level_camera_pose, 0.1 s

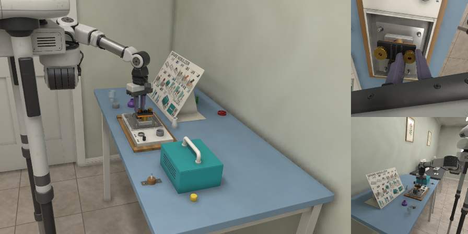R -126 542 1280, 0 100 0, -75 0 -66, 22. Base. Camera 1490, 3 41 91, 100 -7 0
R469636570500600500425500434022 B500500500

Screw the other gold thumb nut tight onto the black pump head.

R469636570500600500407500464000
